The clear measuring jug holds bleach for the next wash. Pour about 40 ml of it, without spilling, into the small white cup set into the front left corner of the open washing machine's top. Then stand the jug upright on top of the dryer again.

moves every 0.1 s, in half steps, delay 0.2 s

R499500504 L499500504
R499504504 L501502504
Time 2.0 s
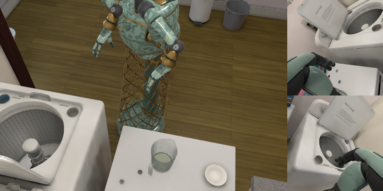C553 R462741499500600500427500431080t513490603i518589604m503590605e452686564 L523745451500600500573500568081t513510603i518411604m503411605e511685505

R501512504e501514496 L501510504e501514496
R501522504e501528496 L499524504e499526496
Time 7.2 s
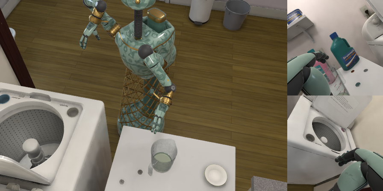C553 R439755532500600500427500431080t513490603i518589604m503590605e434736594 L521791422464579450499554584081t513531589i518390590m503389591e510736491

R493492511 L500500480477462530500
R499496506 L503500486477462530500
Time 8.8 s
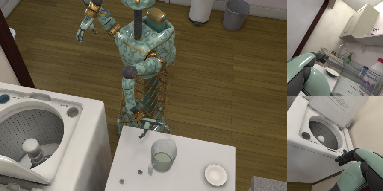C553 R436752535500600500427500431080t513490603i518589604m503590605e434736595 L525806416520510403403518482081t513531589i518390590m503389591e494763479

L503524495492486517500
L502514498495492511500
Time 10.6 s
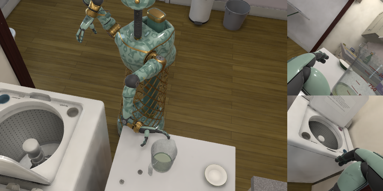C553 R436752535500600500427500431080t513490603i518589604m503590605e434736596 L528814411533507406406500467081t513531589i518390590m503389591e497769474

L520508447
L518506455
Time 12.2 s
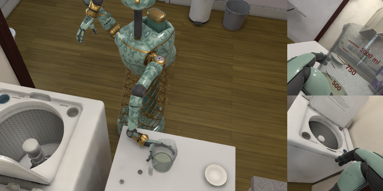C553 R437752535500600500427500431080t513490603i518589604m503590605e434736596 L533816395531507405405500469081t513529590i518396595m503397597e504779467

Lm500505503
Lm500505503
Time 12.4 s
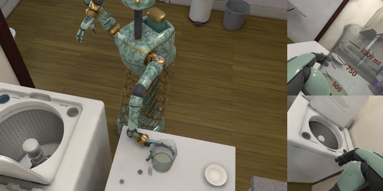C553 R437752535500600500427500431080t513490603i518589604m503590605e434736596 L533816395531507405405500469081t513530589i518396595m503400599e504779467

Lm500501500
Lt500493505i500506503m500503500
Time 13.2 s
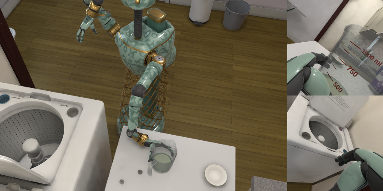C553 R437752535500600500427500431080t513490603i518589604m503590605e434736596 L533816395531507405405500469081t513520597i518403598m503405601e504779467

hold
hold
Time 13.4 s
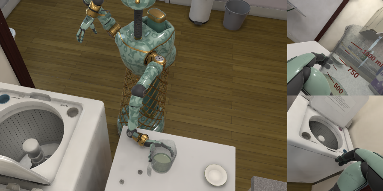C553 R437752535500600500427500431080t513490603i518589604m503590605e434737596 L533816395531507405405500469081t513520598i518405599m503407603e504779467

L502490502
L502482502498500500500t498485505
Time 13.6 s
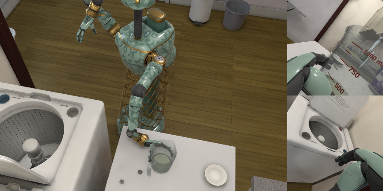C553 R436752535500600500427500431080t513490603i518589604m503590605e434737596 L533816395531507405405500469081t514520598i518405600m503408604e504779467

L501470504494500499500
L499460506492500498500
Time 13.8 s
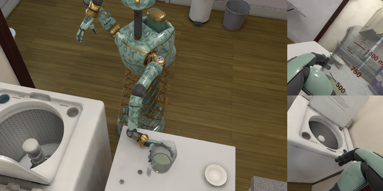C553 R437752535500600500427500431080t513490603i518589604m503590605e434737596 L533815394531507405405500469081t513520598i518405600m503408604e504778467

L499456506494500499500
L501458506494500499500
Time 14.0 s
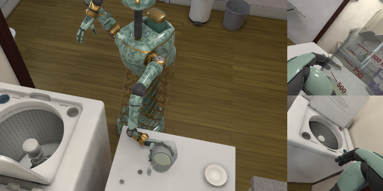C553 R437752535500600500427500431080t513490603i518589604m503590605e434737596 L533811394531504405405500469081t512520598i518405600m502407604e504775468

L501468504494500499500t500487505m502513502
L501480504
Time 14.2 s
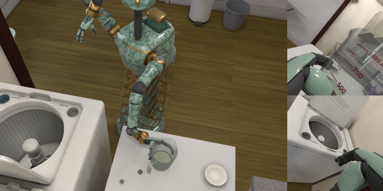C553 R436752535500600500427500431080t513490603i518589604m503590605e434737596 L533806395531502405405500469081t512520598i518405600m502407604e504772468

L501490504
L501494504498500500500t501487504i499512503
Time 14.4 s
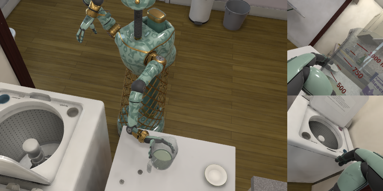C553 R437752535500600500427500431080t513490603i518589604m503590605e434737596 L533804394531501405405500469081t511521598i518406600m503408604e504771469

hold
hold
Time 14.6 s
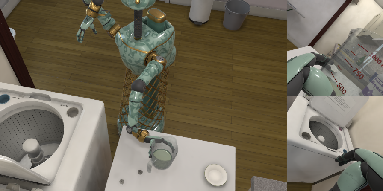C553 R437752535500600500427500431080t513490603i518589604m503590605e434737596 L533804394531501405405500469081t511521598i518406600m503408604e504771469

Lt501489504i498513504m501514502
hold
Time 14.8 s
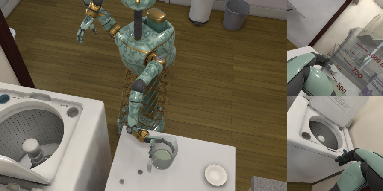C553 R436752535500600500427500431080t513490603i518589604m503590605e434737596 L533804394531500405405500469081t512520598i518406600m503407604e504771469

hold
L501498506e491508504
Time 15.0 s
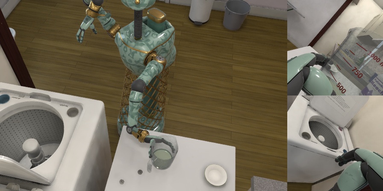C553 R436752535500600500427500431080t513490603i518589604m503590605e434737596 L533804394531500405405500469081t513520598i517406600m503408604e504771469

Le494508501
L499496506
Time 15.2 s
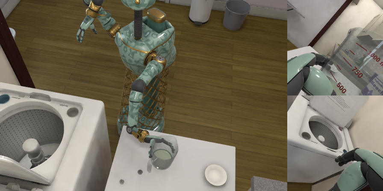C553 R437752535500600500427500431080t513490603i518589604m503590605e434737596 L533804395531500405405500469081t513521598i517406600m503408604e503771469

hold
hold
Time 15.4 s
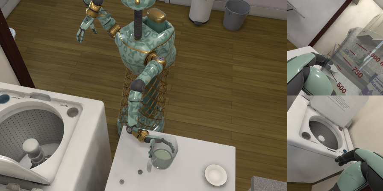C553 R436752535500600500427500431080t513490603i518589604m503590605e434736596 L533804395531500405405500469081t513521598i517406600m503408604e503771469

L501496504500504500500m502515502
L503494505498506500500
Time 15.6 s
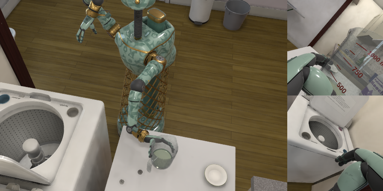C553 R436752535500600500427500431080t513490603i518589604m503590605e434736596 L533804395531500405405500469081t513521598i517406600m502408604e503771469

L503490507498508500500
L500488508498512500500
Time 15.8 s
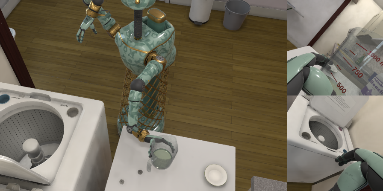C553 R437752535500600500427500431080t513490603i518589604m503590605e434736596 L533803395529500404404500471081t513521598i517406600m503408604e503770469

L498486510496518499500
L498484510496522499500
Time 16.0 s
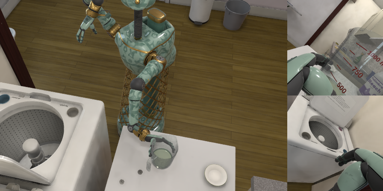C553 R437752535500600500427500431080t513490603i518589604m503590605e434736596 L533802395524500403403500476081t513521598i517406600m503408604e503767470

L495482513498526500500
L493480515498530498500
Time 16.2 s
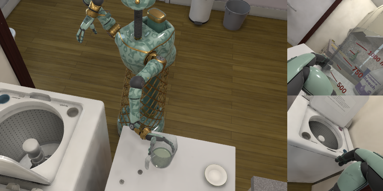C553 R436752535500600500427500431080t513490603i518589604m503590605e434736596 L532801396516498401401500484081t513521598i517406600m503408604e502765472

L490480516497534497500
L490482516497534497500t498488504
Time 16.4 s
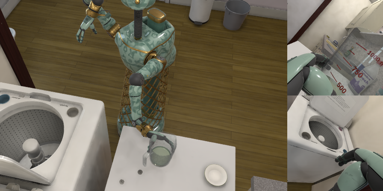C553 R436752535500600500427500431080t513490603i518589604m503590605e434736596 L531799397504498400400501496081t513521598i517406600m503408604e501761474

L488484518498534498500
L488486518500536500500
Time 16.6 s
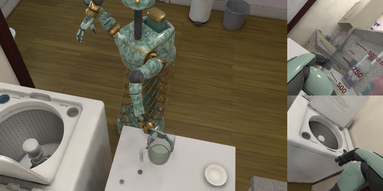C553 R436752535500600500427500431080t513490603i518589604m503590605e434736596 L529797398491497400400502509081t513521598i517406600m503408604e501759475

L487486520500536500500
L487490522500536500500
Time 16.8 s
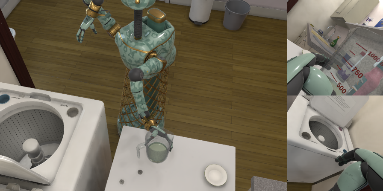C553 R436752535500600500427500431080t513490603i518589604m503590605e434736596 L527796400477497403403502523081t512521598i517406600m503408604e502756476

L485492523502536500500
L482494525502536500500
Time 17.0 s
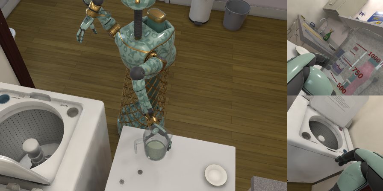C553 R437752535500600500427500431080t513490603i518589604m503590605e434736596 L525795402464498407407502536081t512521598i517406600m503408604e503754476

L482496527502536500500
L481498529500536500500e512502492
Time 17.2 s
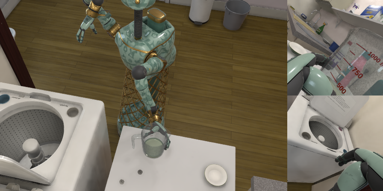C553 R437752535500600500427500431080t513490603i518589604m503590605e434736596 L523794405451499413413501549081t512521598i517406600m503408604e506752476

L480498533500536502500e510506492
L478500536500536502500e512508490
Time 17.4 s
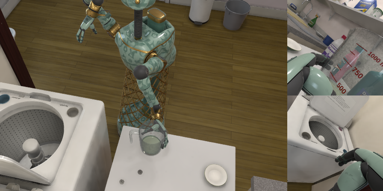C553 R437752535500600500427500431080t513490603i518589604m503590605e434736596 L521794408439499420420501561081t512521598i517406600m503408604e507752475

L477502538500536502500i500514504e513510489
L477504540500536502500e509512488
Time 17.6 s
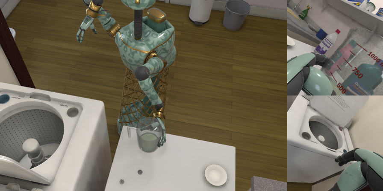C553 R436752535500600500427500431080t513490603i518589604m503590605e434737596 L518795412429499430430500571081t512521598i517406600m503408604e509753474

L476504544500536502500e507518487
L475506546497536503500
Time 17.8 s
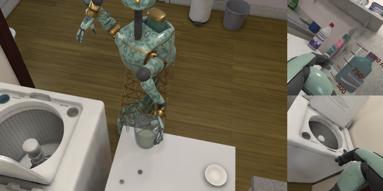C553 R437752535500600500427500431080t513490603i518589604m503590605e434737596 L515795417420498440440499580081t512521598i517406600m503408604e510754473

L475508550499536504500
L474508552500538502500e520512486
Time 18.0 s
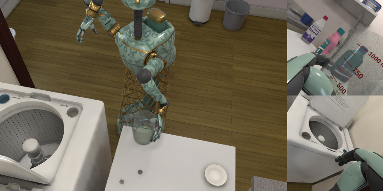C553 R437752535500600500427500431080t513490603i518589604m503590605e434737596 L512796422412497452452499588081t512521598i518406600m503408604e511756472

L474510554500538502500e530506486
L473512555500536502500t501489504i499514504e544498487
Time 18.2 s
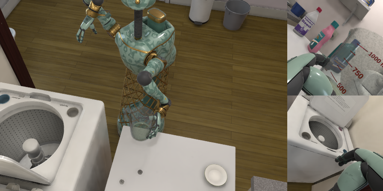C553 R436752535500600500427500431080t513490603i518589604m503590605e434737596 L509797428406496465465498594081t512521598i518406600m503408604e512757470

L473514557502536502500e551494491
L474512560503536503500e544496494
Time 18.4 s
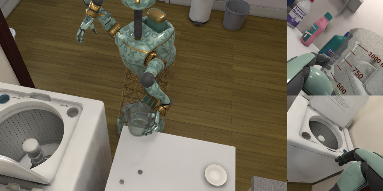C553 R436752535500600500427500431080t513490603i518589604m503590605e434737596 L506799434403495478478497597081t512521598i518406600m503408604e517757468

L474512562505536503500e536502494
R499500504 L472514561506538501500e530504494
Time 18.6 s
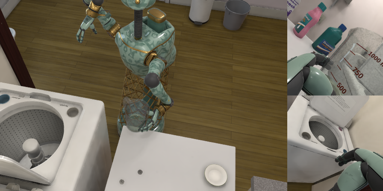C553 R437752535500600500427500431080t513490603i518589604m503590605e434737596 L503800441401494491491495600081t512521598i518406600m503408604e522757468

L472516561508538502500e528504496
L473516564510536502500e527504498
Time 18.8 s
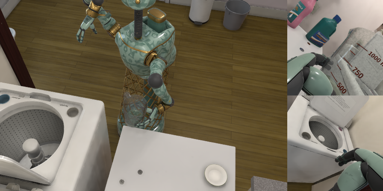C553 R437752535500600500427500431080t513490603i518589604m503590605e433736596 L500802448400492505505492600081t513521598i517406600m503408604e525757467

L471516563512534501500e527504500
L470516563512534501500e525504499
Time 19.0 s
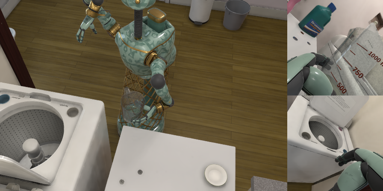C553 R436752535500600500427500432080t513490603i518589604m503590605e434737596 L498803456402490518519488598081t513521598i517406600m503408604e529758467

L467516564512534501500e525504499
L465516564515534499500e521506499
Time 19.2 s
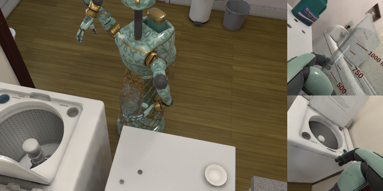C553 R436752535500600500427500431080t513490603i518589604m503590605e434737596 L494805463405488529531483594081t513521598i517406600m503408604e531758466

L461516563516534500500e503510495
L457516564518532500500
